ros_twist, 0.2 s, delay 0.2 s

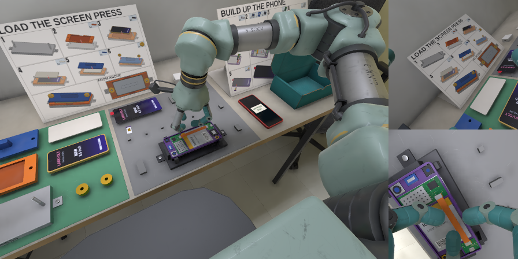R 438 -185 873, 6 11 -99, 51 -86 -6, 23, tips 0 -19 132, 18 10 133, -17 10 133. L 503 277 1047, 75 -66 -6, -66 -75 -1, 142, tips 0 82 147, 71 -41 147, -71 -41 147. Base. Head -27 49. Camera 94 -34 1283, 58 -30 -76, -45 -89 0

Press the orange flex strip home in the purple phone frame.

right_twist: {linear: {x: 0.012, y: 0.013, z: 0.004}, angular: {x: 0.23, y: -0.10, z: 0.00}}
right_gripper: {position: 0.023}
right_thumb: {thumb_x: 0.000, thumb_y: 0.000, thumb_z: 0.000}
right_index: {index_x: 0.000, index_y: 0.000, index_z: 0.000}
right_middle: {middle_x: 0.000, middle_y: 0.000, middle_z: 0.000}
left_twist: {linear: {x: 0.000, y: 0.000, z: 0.000}, angular: {x: 0.00, y: 0.00, z: 0.00}}
left_gripper: {position: 0.142}
left_thumb: {thumb_x: 0.000, thumb_y: 0.000, thumb_z: 0.000}
left_index: {index_x: 0.000, index_y: 0.000, index_z: 0.000}
left_middle: {middle_x: 0.000, middle_y: 0.000, middle_z: 0.000}
cmd_vel: {linear: {x: 0.000, y: 0.000}, angular: {z: 0.00}}
head: {pan: 0.00, tilt: 0.00}
